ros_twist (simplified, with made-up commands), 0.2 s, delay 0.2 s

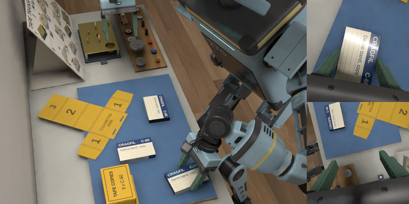R 404 -216 198, 15 38 -91, 92 -38 -1, 86. L 486 274 31, 39 -5 -92, -17 -98 -2, 70. Base. Camera 969 807 1046, -40 -58 -71, -83 56 0

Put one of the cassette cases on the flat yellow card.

right_twist: {linear: {x: 0.000, y: 0.000, z: 0.000}, angular: {x: 0.00, y: 0.00, z: 0.00}}
right_gripper: {position: 0.086}
left_twist: {linear: {x: 0.050, y: -0.168, z: 0.073}, angular: {x: 0.00, y: 0.00, z: 0.48}}
left_gripper: {position: 0.065}
cmd_vel: {linear: {x: 0.000, y: 0.000}, angular: {z: 0.00}}
